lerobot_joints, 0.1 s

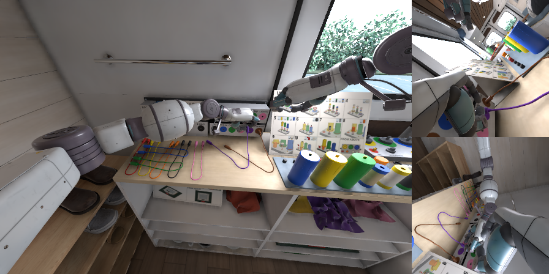R joints 148 75 -97 120 102 -49 -54, 708 -279 253, 64 -6 -77, 8 100 -1, 14, tips 24 34 133, 26 82 135, 9 54 93. L joints 114 22 -83 83 109 -24 -54, 859 -216 88, 39 -48 -79, 4 86 -50, 3, tips 26 -41 133, 27 -73 135, 9 -56 79. Torso joints 288. Base. Head 0 35. Camera 263 0 454, 81 0 -58, 0 -100 0
{"right_j1.pos": 148.4, "right_j2.pos": 75.2, "right_j3.pos": -96.7, "right_j4.pos": 119.5, "right_j5.pos": 102.2, "right_j6.pos": -48.5, "right_j7.pos": -54.2, "right_grip.pos": 11, "right_thumb_x.pos": 24.5, "right_thumb_y.pos": 34.2, "right_thumb_z.pos": 133.4, "right_index_x.pos": 25.8, "right_index_y.pos": 82.3, "right_index_z.pos": 135.2, "right_middle_x.pos": 8.6, "right_middle_y.pos": 54.1, "right_middle_z.pos": 93.3, "left_j1.pos": 114.3, "left_j2.pos": 22.0, "left_j3.pos": -82.8, "left_j4.pos": 82.7, "left_j5.pos": 109.5, "left_j6.pos": -24.0, "left_j7.pos": -54.2, "left_grip.pos": 3, "left_thumb_x.pos": 25.8, "left_thumb_y.pos": -41.0, "left_thumb_z.pos": 133.2, "left_index_x.pos": 26.8, "left_index_y.pos": -73.4, "left_index_z.pos": 135.1, "left_middle_x.pos": 8.7, "left_middle_y.pos": -55.9, "left_middle_z.pos": 78.9, "t1.pos": 288.0, "forward.pos": 0.0, "left.pos": 0.0, "turn_left.pos": 0.0, "pan.pos": -0.1, "tilt.pos": 35.5}

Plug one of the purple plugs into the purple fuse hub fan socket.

{"right_j1.pos": 148.4, "right_j2.pos": 75.2, "right_j3.pos": -96.7, "right_j4.pos": 119.5, "right_j5.pos": 102.2, "right_j6.pos": -48.5, "right_j7.pos": -54.2, "right_grip.pos": 12, "right_thumb_x.pos": 24.6, "right_thumb_y.pos": 34.3, "right_thumb_z.pos": 133.5, "right_index_x.pos": 26.0, "right_index_y.pos": 82.4, "right_index_z.pos": 135.2, "right_middle_x.pos": 8.6, "right_middle_y.pos": 54.5, "right_middle_z.pos": 93.9, "left_j1.pos": 114.6, "left_j2.pos": 22.3, "left_j3.pos": -82.7, "left_j4.pos": 83.2, "left_j5.pos": 109.5, "left_j6.pos": -24.4, "left_j7.pos": -53.7, "left_grip.pos": 12, "left_thumb_x.pos": 24.8, "left_thumb_y.pos": -33.0, "left_thumb_z.pos": 133.2, "left_index_x.pos": 25.8, "left_index_y.pos": -82.4, "left_index_z.pos": 135.1, "left_middle_x.pos": 8.7, "left_middle_y.pos": -53.9, "left_middle_z.pos": 87.9, "t1.pos": 287.9, "forward.pos": 0.1, "left.pos": -0.1, "turn_left.pos": 0.0, "pan.pos": -0.1, "tilt.pos": 35.5}
